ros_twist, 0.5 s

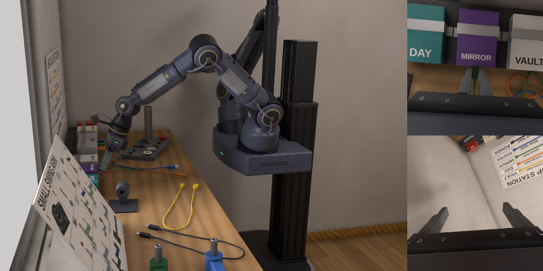R 209 -376 320, 98 -16 -14, 20 92 34, 110. L 641 206 61, 40 0 -91, -1 -100 0, 12. Base. Camera 646 1603 548, -24 -93 -27, -97 24 1

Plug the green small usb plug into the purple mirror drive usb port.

right_twist: {linear: {x: 0.001, y: 0.000, z: 0.000}, angular: {x: 0.00, y: 0.00, z: 0.00}}
right_gripper: {position: 0.110}
left_twist: {linear: {x: -0.008, y: 0.000, z: -0.001}, angular: {x: 0.00, y: 0.02, z: 0.00}}
left_gripper: {position: 0.007}
cmd_vel: {linear: {x: 0.000, y: 0.000}, angular: {z: 0.000}}
